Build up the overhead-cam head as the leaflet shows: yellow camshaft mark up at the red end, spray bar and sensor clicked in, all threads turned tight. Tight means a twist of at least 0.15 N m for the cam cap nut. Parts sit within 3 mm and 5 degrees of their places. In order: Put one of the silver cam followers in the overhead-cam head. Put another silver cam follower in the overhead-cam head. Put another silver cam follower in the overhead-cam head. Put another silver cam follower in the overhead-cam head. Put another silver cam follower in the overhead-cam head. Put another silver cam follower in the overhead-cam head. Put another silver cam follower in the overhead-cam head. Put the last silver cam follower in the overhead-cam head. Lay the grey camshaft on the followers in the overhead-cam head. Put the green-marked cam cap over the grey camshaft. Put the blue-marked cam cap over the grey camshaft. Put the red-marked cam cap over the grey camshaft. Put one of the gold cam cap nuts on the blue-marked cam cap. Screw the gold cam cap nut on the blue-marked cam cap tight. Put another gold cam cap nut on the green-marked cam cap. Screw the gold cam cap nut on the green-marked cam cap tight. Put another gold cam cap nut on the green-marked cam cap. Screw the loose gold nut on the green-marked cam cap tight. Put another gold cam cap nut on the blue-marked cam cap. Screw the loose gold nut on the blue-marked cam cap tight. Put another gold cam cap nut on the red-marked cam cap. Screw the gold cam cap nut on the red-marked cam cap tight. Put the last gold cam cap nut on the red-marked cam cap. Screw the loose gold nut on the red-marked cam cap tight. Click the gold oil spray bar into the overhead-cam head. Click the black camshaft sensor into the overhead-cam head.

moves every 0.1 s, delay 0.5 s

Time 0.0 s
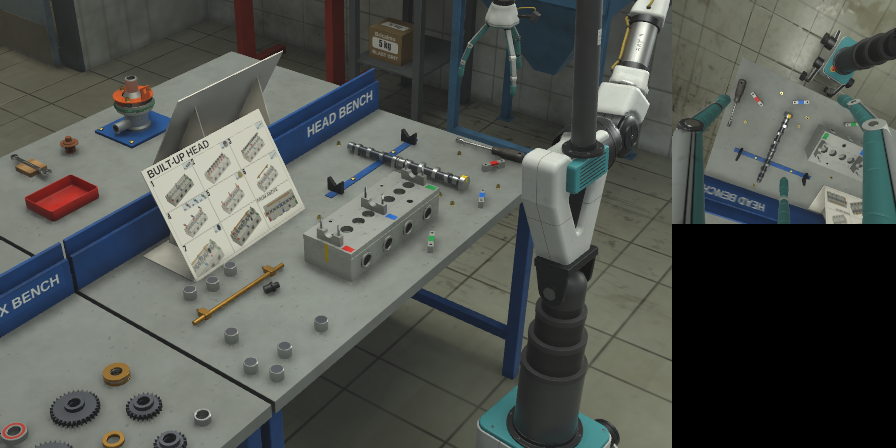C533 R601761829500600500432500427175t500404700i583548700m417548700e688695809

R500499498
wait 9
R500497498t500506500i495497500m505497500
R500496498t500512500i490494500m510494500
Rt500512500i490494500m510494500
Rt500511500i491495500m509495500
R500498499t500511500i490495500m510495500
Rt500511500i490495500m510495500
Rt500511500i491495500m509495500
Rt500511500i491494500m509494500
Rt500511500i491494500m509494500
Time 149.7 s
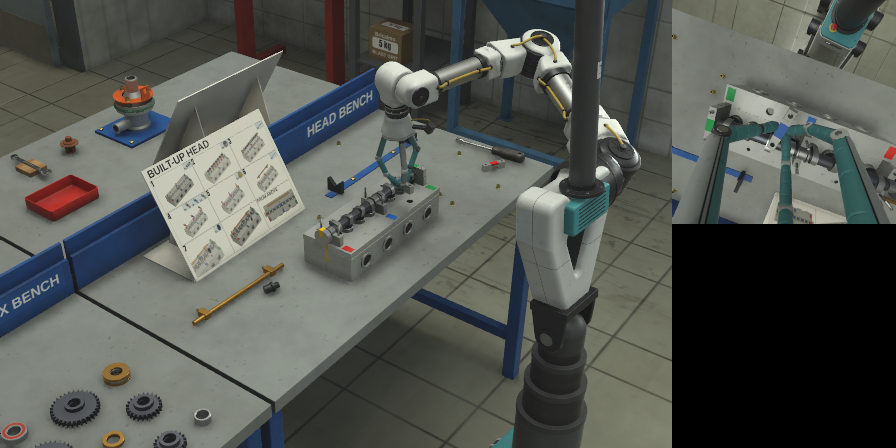C533 R536807771507600507426510433009t500485699i505507697m495507697e616730792

hold
hold
hold
R500500498502499500500
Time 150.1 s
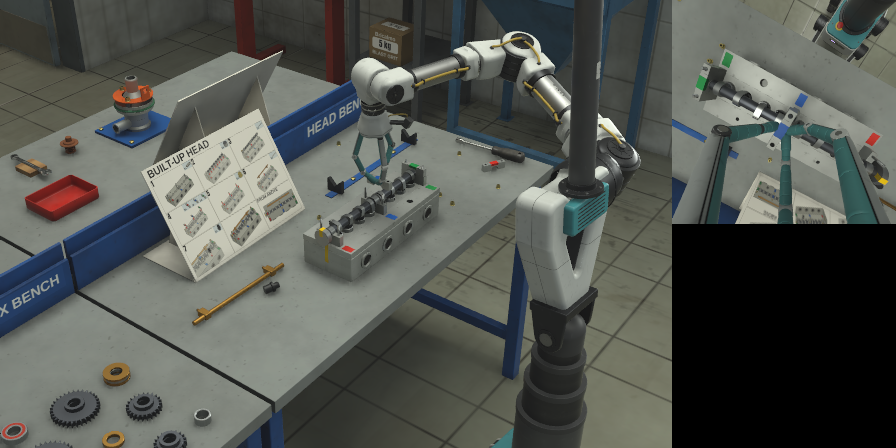C533 R520804768506599508438510423009t500485699i505507697m495507697e604730787

R500502497504499500500
R500502496505499500500
R500503496
R500504497
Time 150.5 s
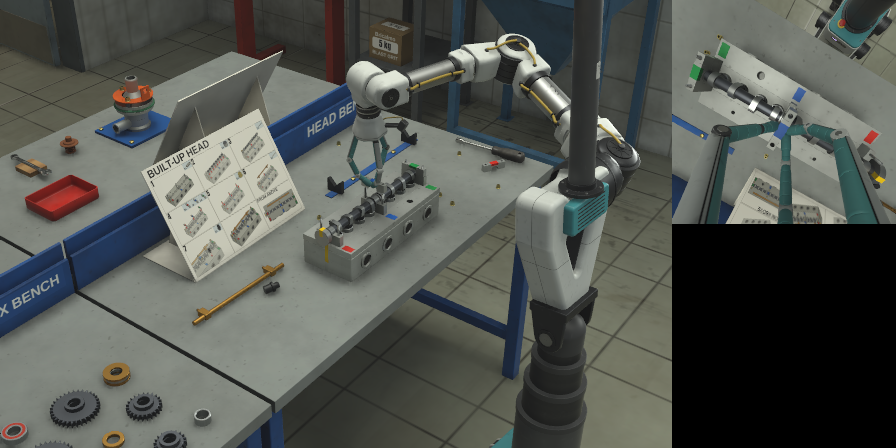C533 R518805767506600508439510421009t500485699i505507697m495507697e602731787

R500507498
R500508499
R500509499
R500509499
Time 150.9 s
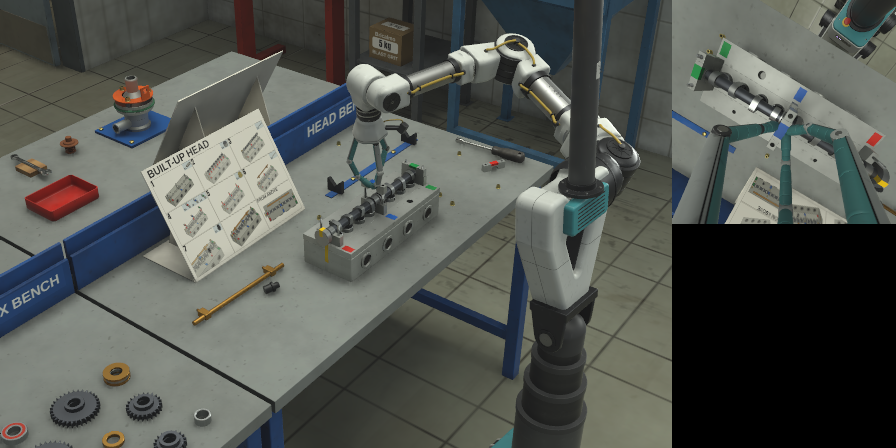C533 R518806767506599511440512421009t500485699i505507697m495507697e602730786

R500510498
R500509498
R500508498
R500505499
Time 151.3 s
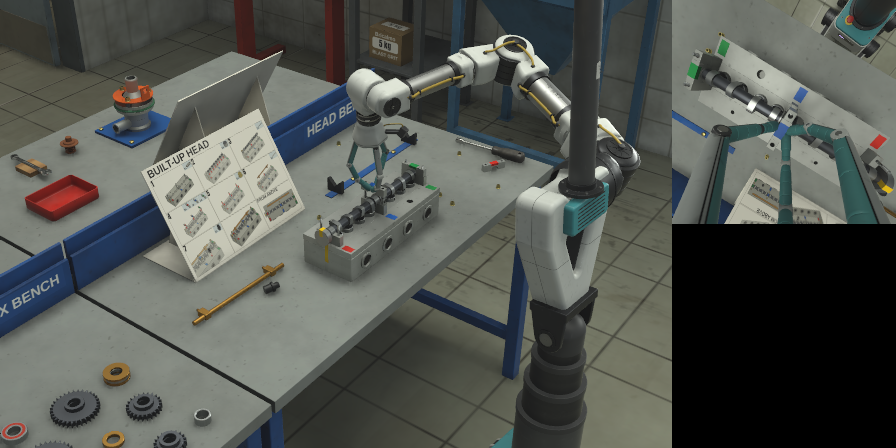C533 R518808767506599513440513421009t500485699i505507697m495507697e601731786

hold
hold
Rt500510496i494493497m506493497
Rt500504499i498498499m502498499
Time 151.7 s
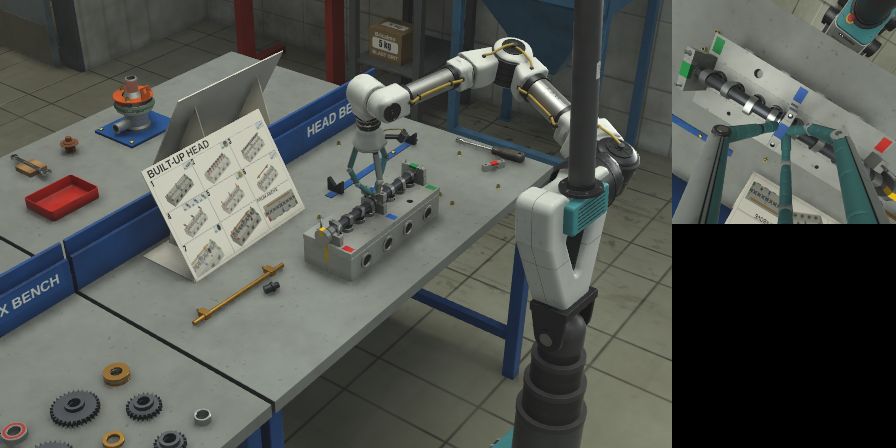C533 R518812767506599513440514421009t500485699i505507697m495507697e601733787

Rt500499500i501500500m499500500
Rt500499500i501501500m499501500
Rt500499500i502501500m498501500
Rt500498500i503501501m498501500
